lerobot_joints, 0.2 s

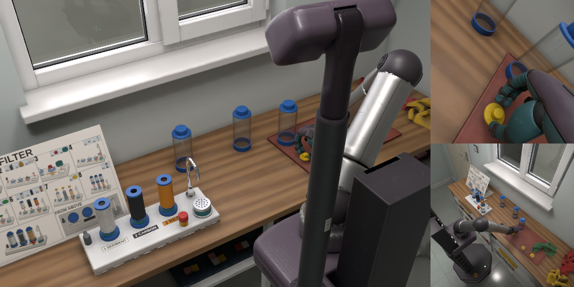R joints 71 47 34 106 33 12 -89, 469 -266 838, 0 0 -100, 99 12 0, 30, tips 15 24 124, 24 69 125, 6 70 125, -10 40 66, -22 39 59. Torso joints 666. Base. Camera -507 595 1868, 70 -37 -61, -49 -87 -4
{"j1.pos": 71.2, "j2.pos": 47.5, "j3.pos": 33.8, "j4.pos": 106.4, "j5.pos": 32.7, "j6.pos": 12.2, "j7.pos": -89.2, "grip.pos": 31, "thumb_x.pos": 15.2, "thumb_y.pos": 24.3, "thumb_z.pos": 124.1, "index_x.pos": 23.7, "index_y.pos": 69.3, "index_z.pos": 125.5, "middle_x.pos": 6.1, "middle_y.pos": 69.6, "middle_z.pos": 125.3, "ring_x.pos": -10.2, "ring_y.pos": 40.0, "ring_z.pos": 66.4, "little_x.pos": -21.8, "little_y.pos": 38.7, "little_z.pos": 59.4, "t1.pos": 666.5, "forward.pos": 0.0, "left.pos": 0.0, "turn_left.pos": 0.0}

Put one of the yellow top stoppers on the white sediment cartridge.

{"j1.pos": 71.2, "j2.pos": 47.5, "j3.pos": 33.8, "j4.pos": 106.4, "j5.pos": 32.7, "j6.pos": 12.2, "j7.pos": -89.2, "grip.pos": 22, "thumb_x.pos": 15.2, "thumb_y.pos": 28.3, "thumb_z.pos": 124.1, "index_x.pos": 23.7, "index_y.pos": 64.2, "index_z.pos": 125.5, "middle_x.pos": 6.1, "middle_y.pos": 64.6, "middle_z.pos": 125.3, "ring_x.pos": -10.3, "ring_y.pos": 40.3, "ring_z.pos": 66.3, "little_x.pos": -21.5, "little_y.pos": 38.6, "little_z.pos": 59.3, "t1.pos": 666.5, "forward.pos": 0.0, "left.pos": -0.1, "turn_left.pos": 0.0}
